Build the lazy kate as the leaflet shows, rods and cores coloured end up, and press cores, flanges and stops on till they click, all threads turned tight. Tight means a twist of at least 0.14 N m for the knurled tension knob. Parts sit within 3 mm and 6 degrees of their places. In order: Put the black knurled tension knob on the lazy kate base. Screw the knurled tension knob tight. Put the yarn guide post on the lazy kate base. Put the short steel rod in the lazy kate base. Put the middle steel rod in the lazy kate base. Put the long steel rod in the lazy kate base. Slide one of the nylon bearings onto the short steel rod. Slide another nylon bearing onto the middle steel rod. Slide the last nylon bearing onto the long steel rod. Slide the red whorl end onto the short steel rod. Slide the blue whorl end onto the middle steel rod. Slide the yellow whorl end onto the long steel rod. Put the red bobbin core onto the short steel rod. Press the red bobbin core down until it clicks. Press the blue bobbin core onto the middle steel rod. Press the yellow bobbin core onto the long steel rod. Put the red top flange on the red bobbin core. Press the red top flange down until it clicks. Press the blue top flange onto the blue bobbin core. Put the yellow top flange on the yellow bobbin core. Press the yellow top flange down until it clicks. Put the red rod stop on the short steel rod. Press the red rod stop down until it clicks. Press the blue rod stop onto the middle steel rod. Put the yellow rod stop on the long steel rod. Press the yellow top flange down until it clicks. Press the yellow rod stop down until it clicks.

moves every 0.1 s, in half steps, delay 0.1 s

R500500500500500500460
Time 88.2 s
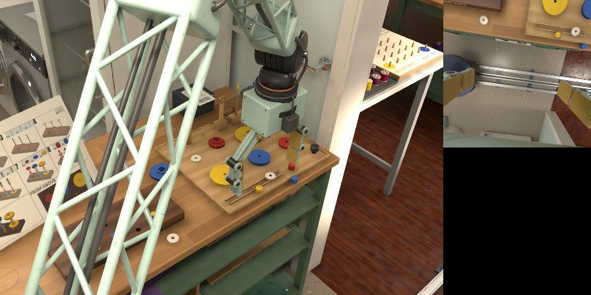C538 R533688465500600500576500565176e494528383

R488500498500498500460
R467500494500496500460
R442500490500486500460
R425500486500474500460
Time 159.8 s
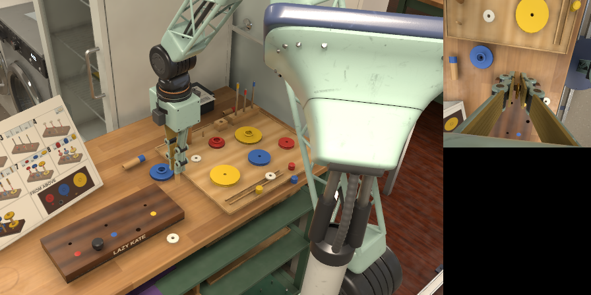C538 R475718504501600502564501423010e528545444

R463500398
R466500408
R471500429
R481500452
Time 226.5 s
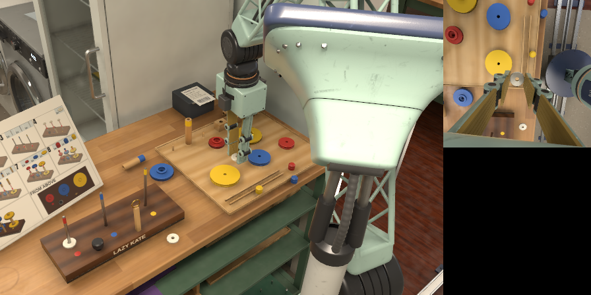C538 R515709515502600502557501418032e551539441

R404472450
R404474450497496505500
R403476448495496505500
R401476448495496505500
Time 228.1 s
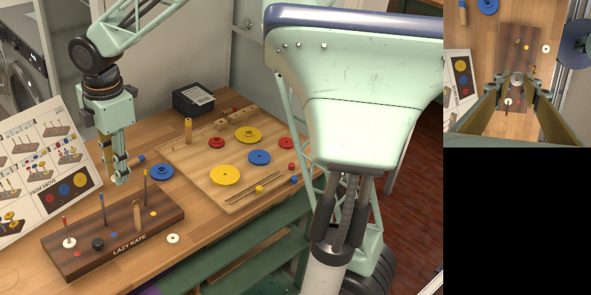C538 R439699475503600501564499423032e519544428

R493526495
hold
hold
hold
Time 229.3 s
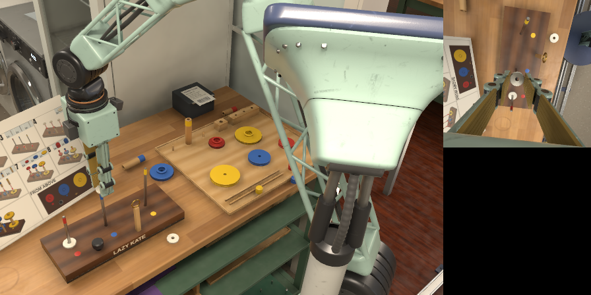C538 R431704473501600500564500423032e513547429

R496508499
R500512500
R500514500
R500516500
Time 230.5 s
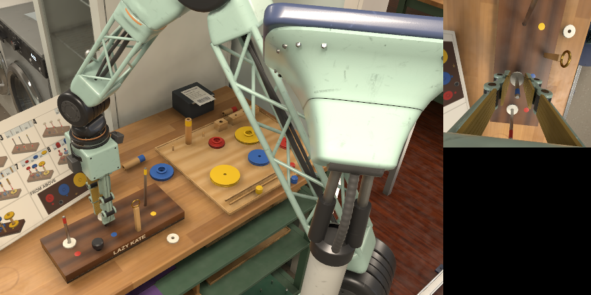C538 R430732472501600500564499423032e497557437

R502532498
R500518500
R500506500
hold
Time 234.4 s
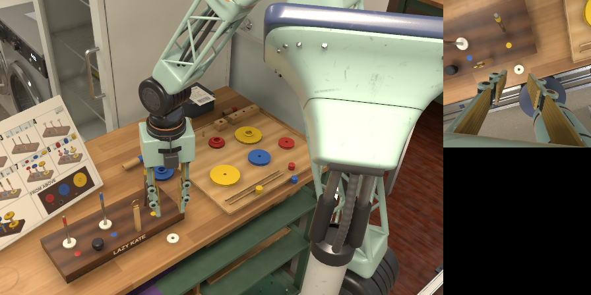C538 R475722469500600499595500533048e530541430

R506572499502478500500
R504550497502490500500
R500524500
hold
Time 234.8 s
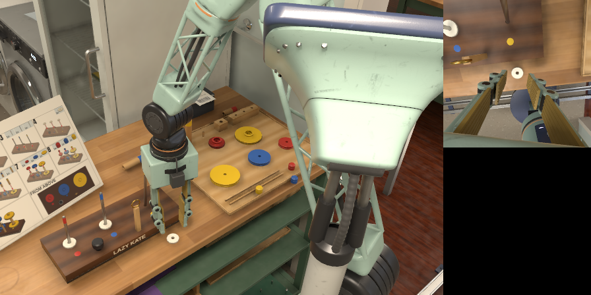C538 R476734469500600500590500543048e521545436

hold
hold
R500514500
R500528500
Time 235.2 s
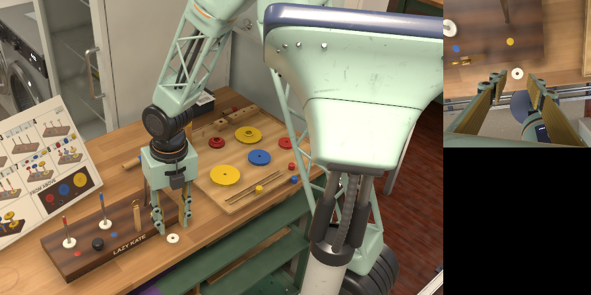C538 R476734469500600500591500542048e520545436

R500546500
R500550500
R500544502
R500530500
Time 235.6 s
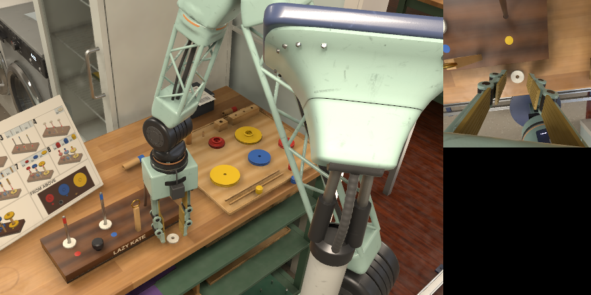C538 R476744469501600500591500542048e512550442

R502512500
R500504500
hold
R500502500500500500460
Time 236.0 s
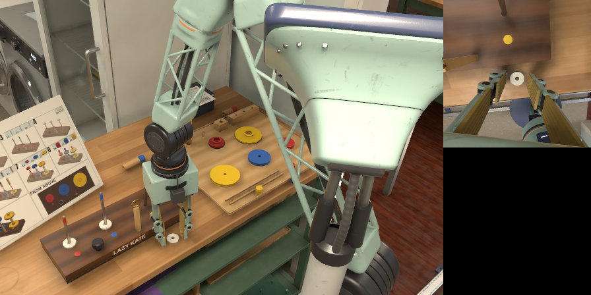C538 R476745469500600500591500542048e511551443

R500500500500500500460
R500500500500500500460
R500500500500500500460
R500500500500500500490
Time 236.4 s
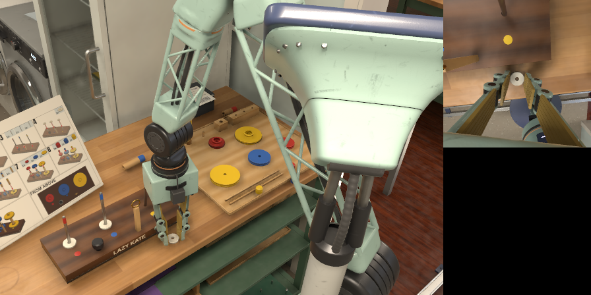C538 R476745469500600500591500542032e511551443

R500500500500500500490
R500500500500500500490
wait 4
R500480500
R500458500500498500500
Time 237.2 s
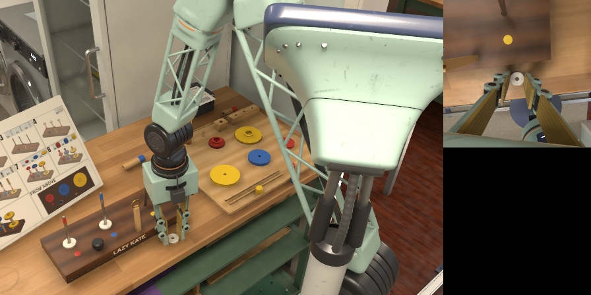C538 R476744469500600500591500542032e512550442

R498426500500494500500
R495408505500490500500
R489394510498486498500
R483392519498482498500
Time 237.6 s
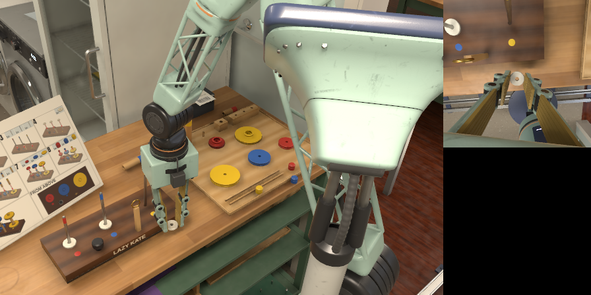C538 R475726470499600501588500548032e527542432

R468398531498480498500
R458404543500480500500
R451416550500482500500
R453424549500484500500
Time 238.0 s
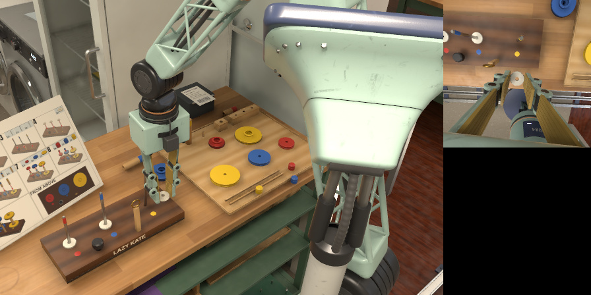C538 R468706477500600500580500560032e535539427

R460442542500488500500
R472462528
R486482514
hold
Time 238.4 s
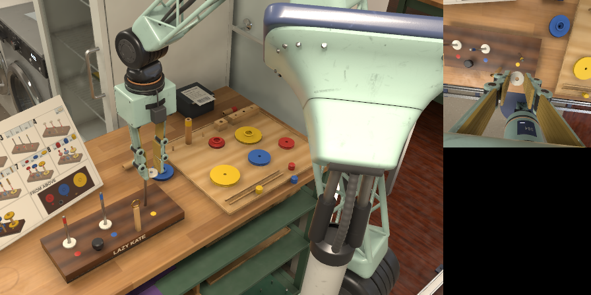C538 R462697484501600499577500564032e534539428

hold
hold
R497502505
R495504509
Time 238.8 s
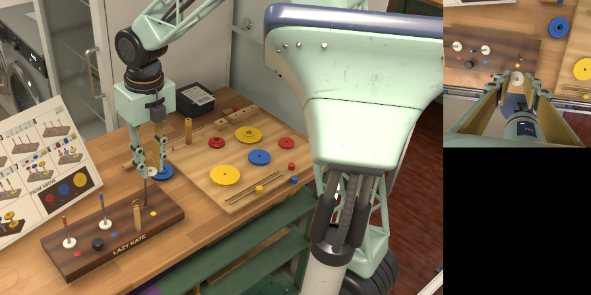C538 R461697484500600500577500564032e535539428

R489506520
R484504529
R481504533
R482504531
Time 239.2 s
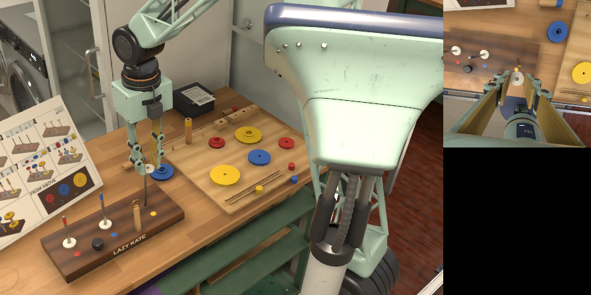C538 R459698489500600499577500564032e531541432

R487504524
R494506513
R497508507
R498512502
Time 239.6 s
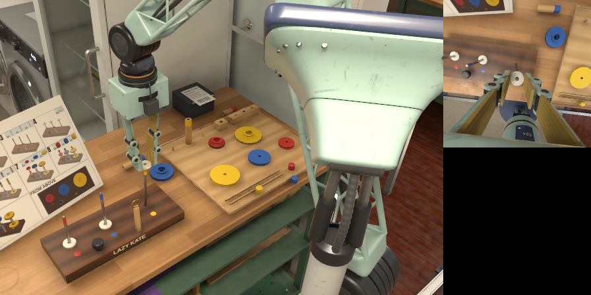C538 R457699492500600499577500564032e529542434

R500514500
R500518498
R500528500
R498544500
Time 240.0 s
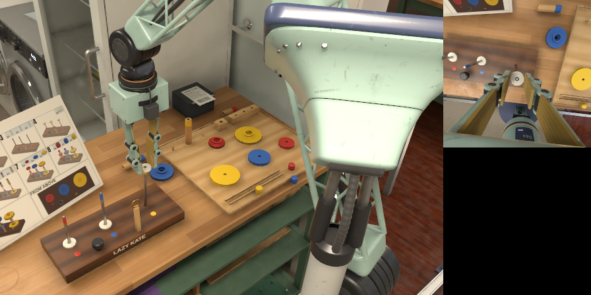C538 R457703492500600500577500564032e527543436

R496570501
R492590501
R490604501
R492602499
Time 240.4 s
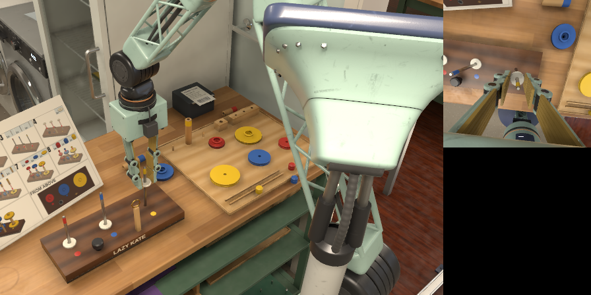C538 R455721493501600499577500564032e517549444

R494588501
R498566500
R498540500
R500524500
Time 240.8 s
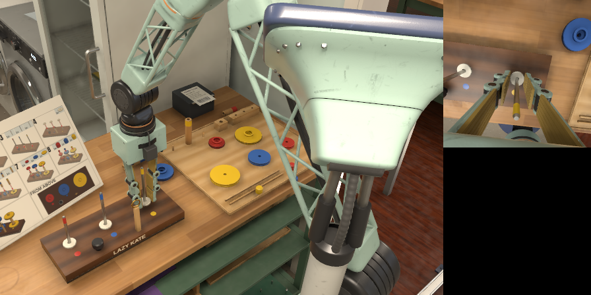C538 R454735493500600499577500564032e508555450

hold
hold
hold
R500502500500498500512
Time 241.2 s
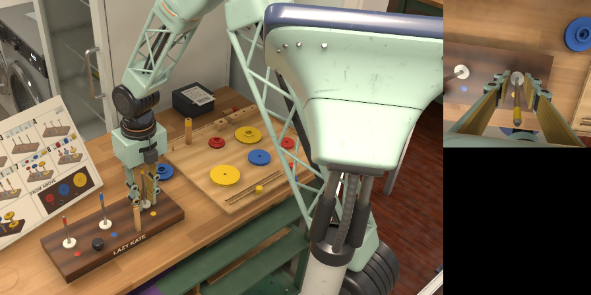C538 R454736493500600500577500564032e508555451

hold
hold
hold
R500502500
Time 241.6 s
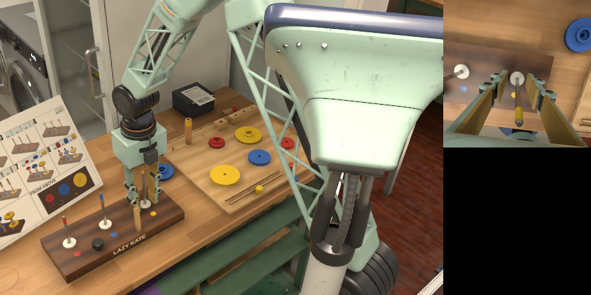C538 R454736493500600500576500565044e508555450

hold
hold
hold
hold
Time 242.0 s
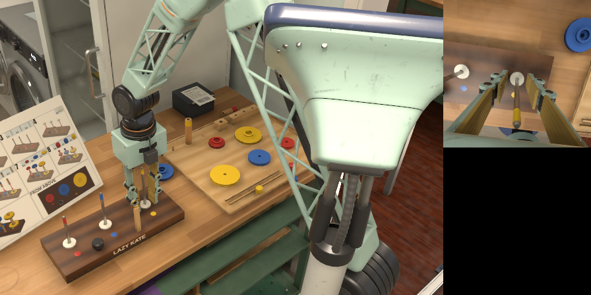C538 R454736493500600500576500565044e508555450

hold
R500484500
R500464500
R500446500
R500436500
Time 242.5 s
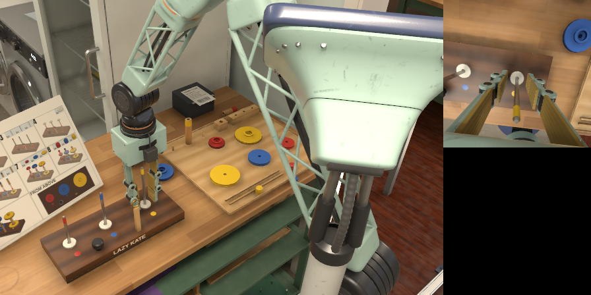C538 R454732493500600500576500565044e511552447

R500420500
R500400500
R500390500
R500388502500502498500
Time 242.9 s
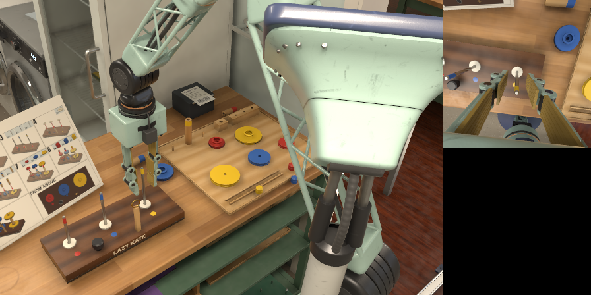C538 R454714493499600500576500565044e522545439

R505390509
R511396521500504498504
R527412545498510500500
R540438567498514498500
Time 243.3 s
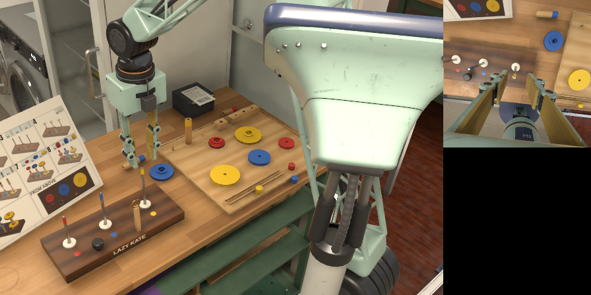C538 R456692495499600501578500563048e533540432

R551474585498516498500
R554506593500516498500
R558530594502516498500
R556542593502516498500
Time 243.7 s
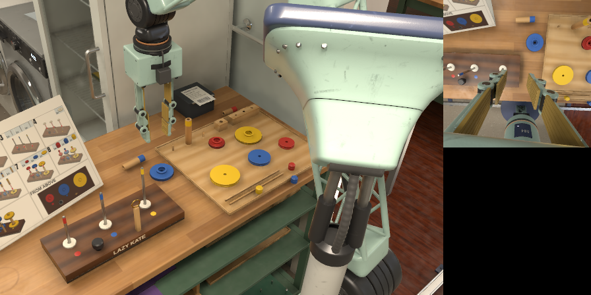C538 R466687512499600499584502554048e536542440

R556550589504518497500
R553558587504518497500
R553558583504518497500
R551560585504516497500
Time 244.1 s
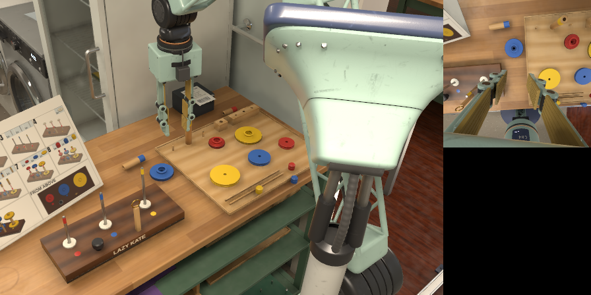C538 R479699532499600498591502542048e535547454

R553560585504516497500
R553560585504516497500
R553558585504518497500
R551560585506518499500
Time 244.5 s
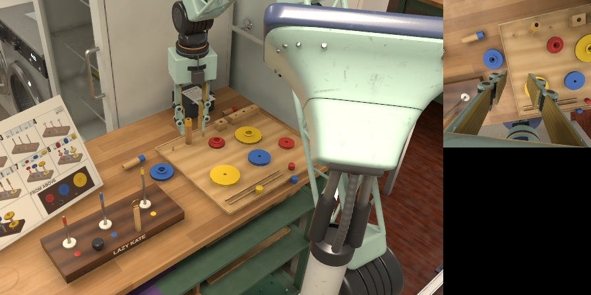C538 R488709547500600498595501533048e534554469

R551560585506516499500
R553560585504516497500
R551558583504514497500
R548554576504510499500
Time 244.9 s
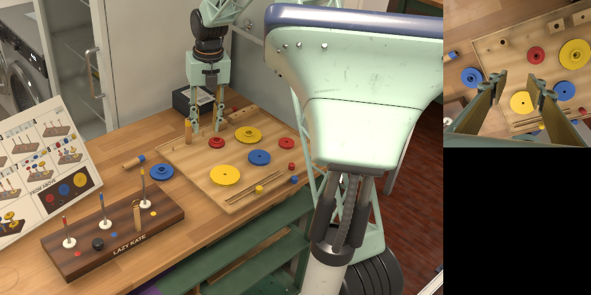C538 R500722567500600498598501520048e536562485

R537542559
R526530541
R511516521
R505506507504502497500
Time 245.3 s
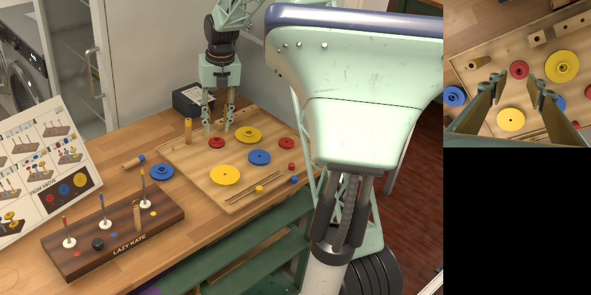C538 R505728575499600498598501518048e538567493

hold
hold
R500514500
R500528500
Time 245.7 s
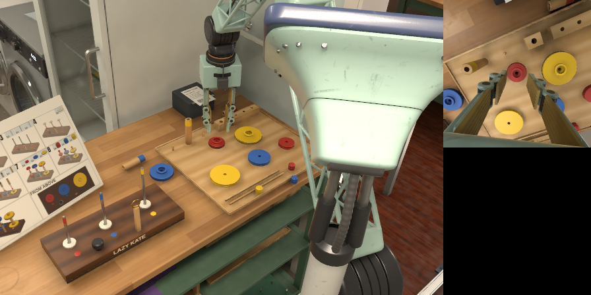C538 R505729576500600500598500517048e537567493

R500546500
R500550498
R500544500
R500530500
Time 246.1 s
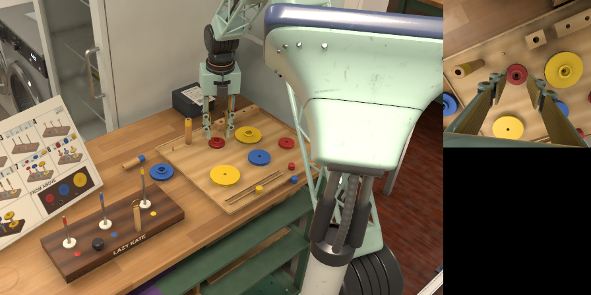C538 R505738576500600499598500517048e536571497

R500514500
hold
R500502500502500500490
R500502500500498500460
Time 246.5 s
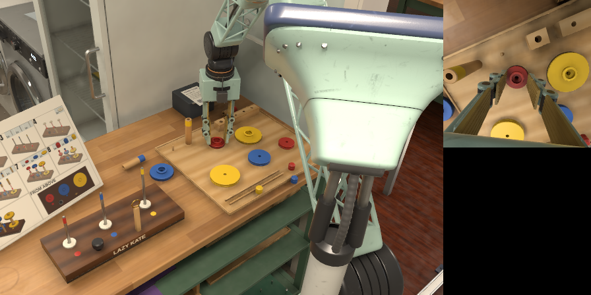C538 R505741576500600500598500517048e535572498

R500500500500500500460
R500502500500500500460
R500502500500500500460
R500500500
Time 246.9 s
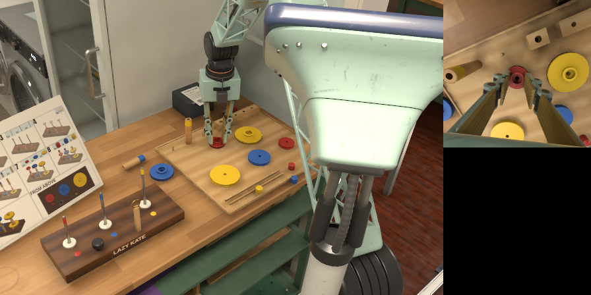C538 R505741576500600500598500518033e535572498

hold
hold
R500478498
R497454494
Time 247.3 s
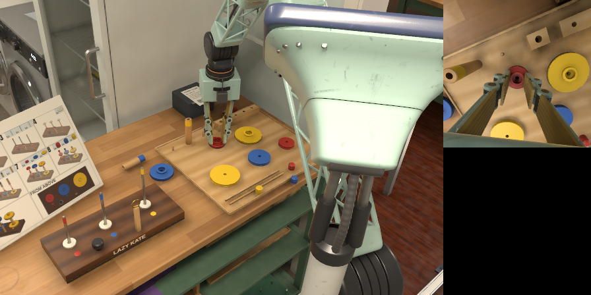C538 R505740576500600500598500518032e535571497

R485424480
R470416464
R457414444
R450424433
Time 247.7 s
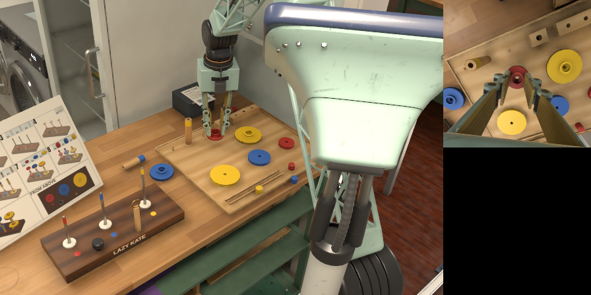C538 R501725570500600501598500518032e536562485

R442436424
R437444418
R435452415
R435456415
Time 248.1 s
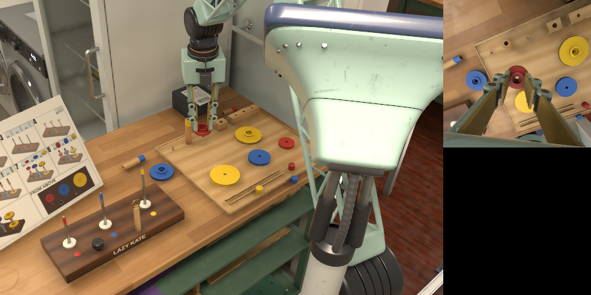C538 R489712555501600502598499518032e533554470

R435460413
R432464411
R432466411
R432470411
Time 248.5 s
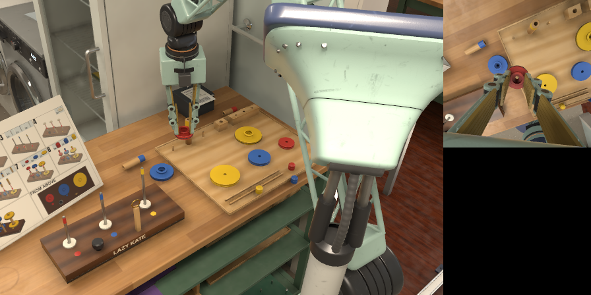C538 R476704537501600502598499518032e530549456

R432470409
R430472409
R430474409
R430476409
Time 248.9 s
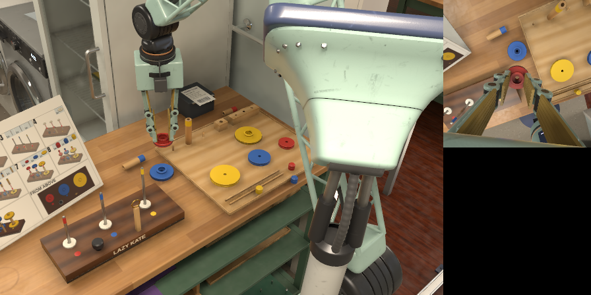C538 R462698518501600502598499518032e527545445

R430476409
R430476409
R430480407
R430486407
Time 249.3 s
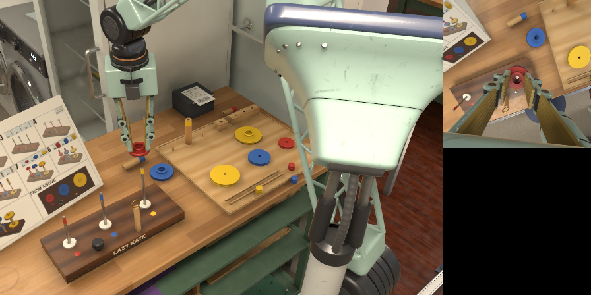C538 R446692497501600502598499518032e524544435

R430490407
R428496408
R428506408
R430520409
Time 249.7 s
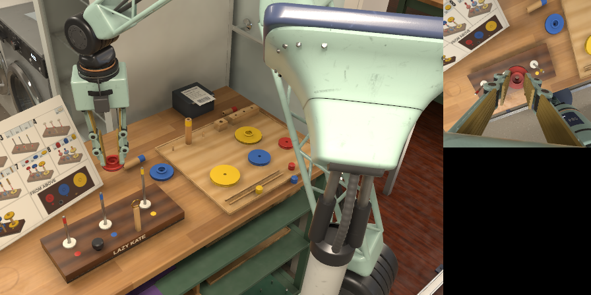C538 R434691481501600502598499518032e519544428

R438544420
R450562437
R470564462
R485550482
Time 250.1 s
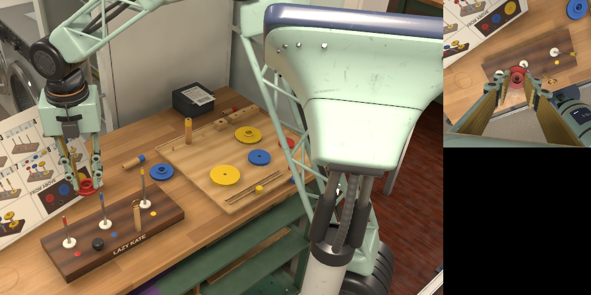C538 R422700465502600501598498518032e509548426

R495528497
hold
hold
hold
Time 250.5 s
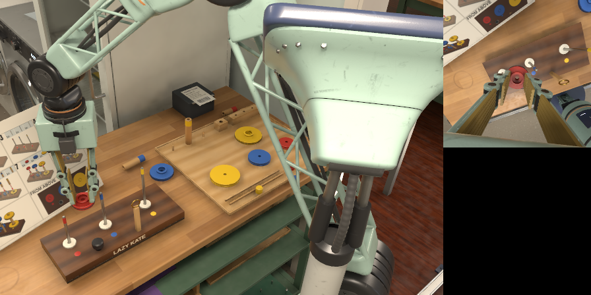C538 R421705464500600500598500518032e507548427

R497502496
R493502493
R484504488
R477504481
